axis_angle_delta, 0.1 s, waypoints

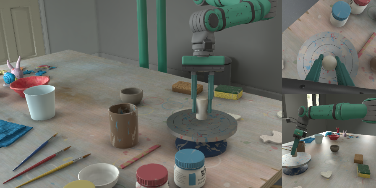R 654 -533 127, 26 -23 -94, -67 -74 0, 35. Camera 1467 -1237 581, -81 48 -35, 52 85 -4

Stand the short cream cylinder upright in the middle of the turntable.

position: -0.1 0.0 -0.6; gripper: 2.9
